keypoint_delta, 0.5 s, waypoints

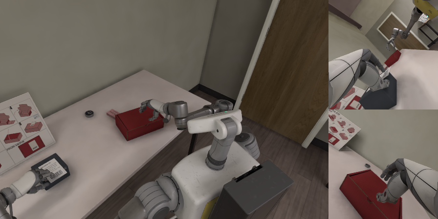R -29 825 969, -41 88 23, -72 -47 51, 50, tips 13 18 134, 25 83 136, 7 83 136, -12 84 132. L -419 885 564, 30 73 61, -49 67 -56, 15, tips 15 -28 134, 17 -72 136, 7 -47 81, -11 -43 71. Base. Camera 1748, 6 62 78, 100 -9 0

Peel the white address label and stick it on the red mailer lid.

R500500500497498502504502497t500500500m500500500r500499500 L507501508502498501498504496t500497500i499502500m499500500r500500499 B500500500
